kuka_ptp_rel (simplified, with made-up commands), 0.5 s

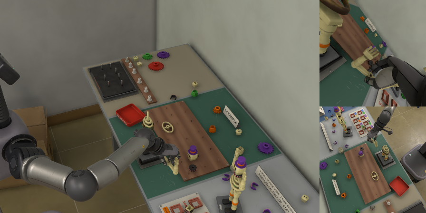R joints 148 67 28 104 -98 -52 46, 527 -325 73, 0 0 -100, 98 -19 0, 10, tips 13 28 104, 20 49 105, 5 51 105, -9 36 47. Torso joints 616. Base. Camera -83 -1155 1245, 43 62 -66, 83 -56 1

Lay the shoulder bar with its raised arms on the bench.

PTP_REL {A1 -7.20, A2 -0.76, A3 -1.65, A4 -0.01, A5 -7.20, A6 6.91, A7 6.52}
GRIP(0.0)
